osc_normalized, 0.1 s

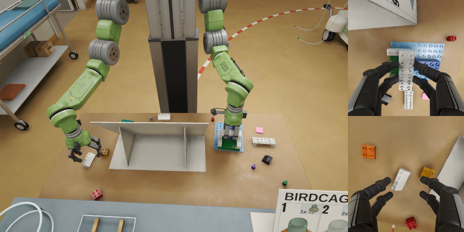R 544 -341 55, 0 0 -100, -34 94 0, 62, tips 19 -39 146, 18 39 147, -18 39 147, -18 -38 147. L 431 272 74, 0 0 -100, -99 10 0, 25, tips 18 21 146, 18 -20 146, -18 -21 146, -18 21 146. Base. Camera 1011 117 802, -68 -10 -73, -7 100 -7

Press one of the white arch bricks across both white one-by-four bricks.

[0.000, 0.000, 0.000, 0.000, 0.000, 0.000, 0.01, 0.000, 0.000, 0.000, 0.000, 0.000, 0.000, 0.000, 0.000, 0.000, 0.000, 0.000, 0.000, 0.002, 0.007, -0.011, 0.000, 0.000, 0.000, 0.84, 0.000, 0.000, 0.000, 0.000, 0.000, 0.000, 0.000, 0.000, 0.000, 0.000, 0.000, 0.000, 0.000, 0.000, 0.000]
